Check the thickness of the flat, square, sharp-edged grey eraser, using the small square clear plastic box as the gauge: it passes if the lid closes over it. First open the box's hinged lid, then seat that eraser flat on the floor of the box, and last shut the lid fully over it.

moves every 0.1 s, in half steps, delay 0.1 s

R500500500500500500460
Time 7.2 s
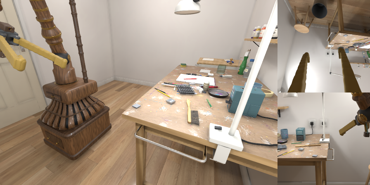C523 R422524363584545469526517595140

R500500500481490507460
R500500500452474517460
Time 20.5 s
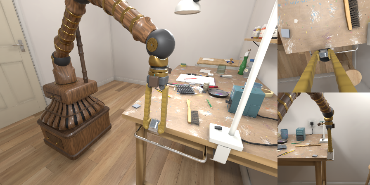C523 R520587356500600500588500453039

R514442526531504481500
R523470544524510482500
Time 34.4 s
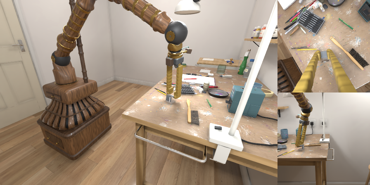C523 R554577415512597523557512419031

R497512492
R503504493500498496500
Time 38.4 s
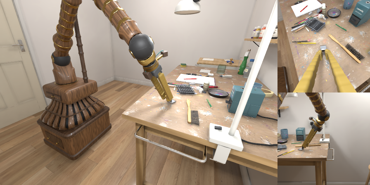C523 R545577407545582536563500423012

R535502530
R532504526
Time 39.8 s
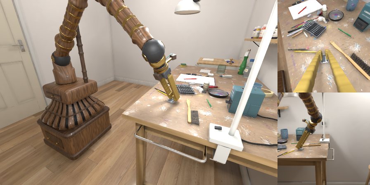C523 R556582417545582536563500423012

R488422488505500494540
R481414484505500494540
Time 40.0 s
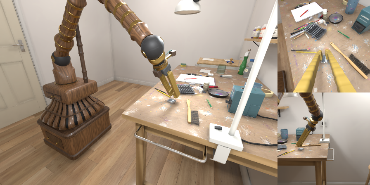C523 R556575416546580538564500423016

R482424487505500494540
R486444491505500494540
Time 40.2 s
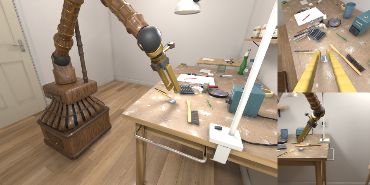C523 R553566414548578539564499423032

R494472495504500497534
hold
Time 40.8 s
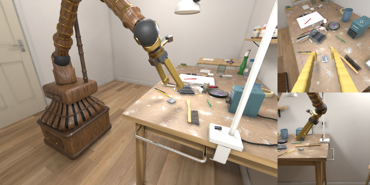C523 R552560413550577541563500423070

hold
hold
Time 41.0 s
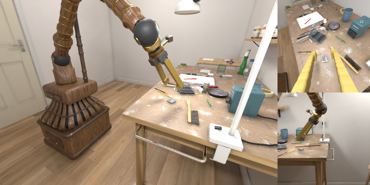C523 R552560413550577541563500423070

hold
hold
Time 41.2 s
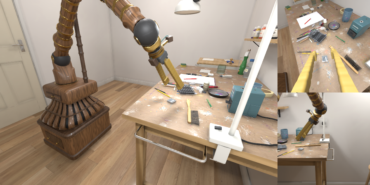C523 R552560413550577541563500423070

hold
hold
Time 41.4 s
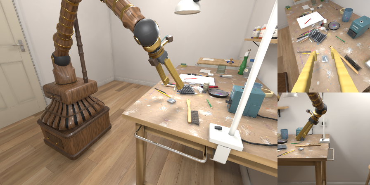C523 R552560413550577541563500423070

done
